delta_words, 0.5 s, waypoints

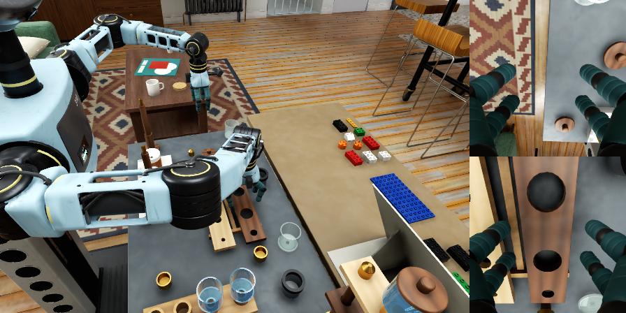R 39 676 575, 0 100 -1, 96 0 26, 71, tips 18 -44 131, 19 44 131, -19 44 131, -19 -44 131. L -120 581 964, 0 100 0, 31 0 -95, 61, tips 19 39 131, 19 -39 131, -19 -39 131, -19 39 131. Base. Camera 731, 1 67 75, 100 -2 0

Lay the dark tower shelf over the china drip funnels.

R left 1 down 27 away 1 tipaway 1 close 9t500502500i500495500m500496500r500505500 L open 1t500500500i500500500m500499500r500500500 B500500500
